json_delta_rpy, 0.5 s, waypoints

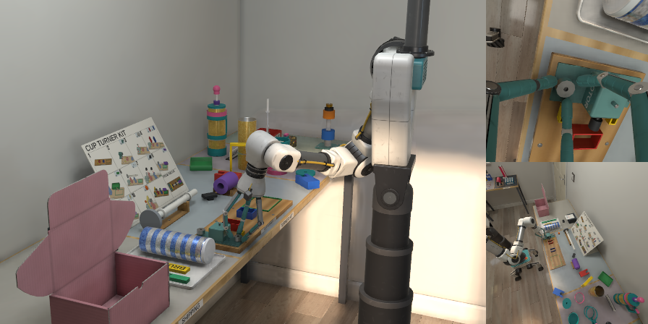R 453 -101 43, 26 -3 -97, 90 -35 25, 29, tips 0 -22 200, 18 10 199, -18 10 199. Base. Camera -169 1740 869, 30 -91 -30, -95 -32 0

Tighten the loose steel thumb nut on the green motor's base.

{"arm": {"position": {"x": -1.1, "y": -1.0, "z": -0.2}, "rotation": {"roll": -13.0, "pitch": 11.7, "yaw": 69.7}, "thumb": {"thumb_x": 0.0, "thumb_y": -0.1, "thumb_z": 0.0}, "index": {"index_x": 0.1, "index_y": 0.4, "index_z": 0.0}, "middle": {"middle_x": -1.0, "middle_y": 0.8, "middle_z": 0.8}}, "base": {"forward": 0.1, "left": 0.1, "turn_left": 0.0}}
